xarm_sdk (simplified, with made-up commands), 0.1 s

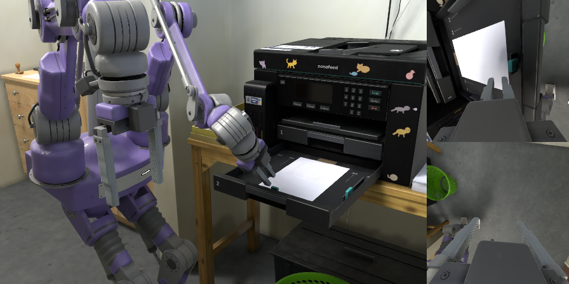R 505 -379 979, 0 0 -100, 0 -100 0, 80. L 456 105 790, 3 64 -76, -4 -76 -64, 16. Camera 952 -736 1251, -59 73 -34, 78 62 -4
right.set_servo_cartesian([505.1, -379.5, 979.2, -180.0, 0.0, 0.0])
right.set_gripper_position(850)
left.set_servo_cartesian([456.2, 104.6, 790.4, -139.9, 0.0, -2.8])
left.set_gripper_position(166)

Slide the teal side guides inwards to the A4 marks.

right.set_servo_cartesian([504.8, -379.6, 979.5, -180.0, 0.0, 0.0])
left.set_servo_cartesian([449.7, 95.8, 808.5, -141.3, -0.1, -2.8])
left.set_gripper_position(272)
